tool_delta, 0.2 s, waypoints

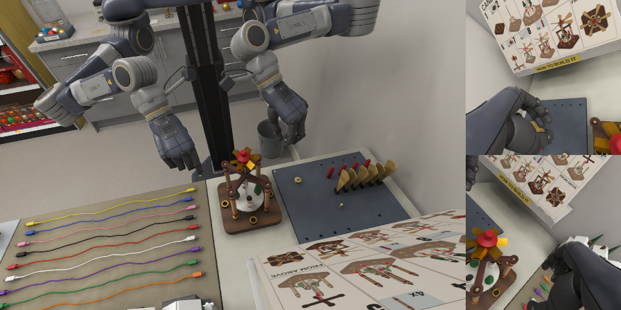R -139 430 355, 10 99 6, 47 0 -88, 36, tips 15 11 125, 15 81 125, 6 44 75, -10 40 66, -21 39 60. L 90 411 398, 3 100 -3, -70 4 71, 9, tips 15 -36 124, 24 -59 125, 6 -60 125, -10 -40 66, -21 -40 60. Base. Camera 708, -7 76 65, 100 9 0

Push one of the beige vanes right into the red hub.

R588522506499513527496t500502500i500498500m500500499r500501499l500500500 L418435500499499467501t500501501i500500500m500500500r500500500l500500500 B500500500
